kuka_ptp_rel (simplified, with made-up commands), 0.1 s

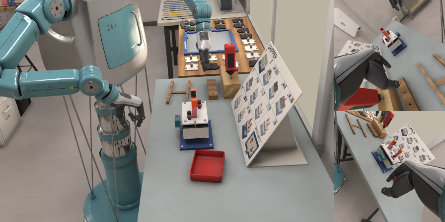R joints 3 69 -25 127 67 -48 -15, 330 -252 953, 0 0 -100, 58 82 0, 12, tips 15 28 124, 15 66 125, 6 44 74. L joints 10 72 -34 127 68 -45 -14, 331 248 953, 0 0 -100, -56 83 0, 31, tips 15 -15 125, 15 -79 126, 6 -44 75. Torso joints 412. Base. Camera 1004 -1034 1599, -49 71 -51, 85 52 -9

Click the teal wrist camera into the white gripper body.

END
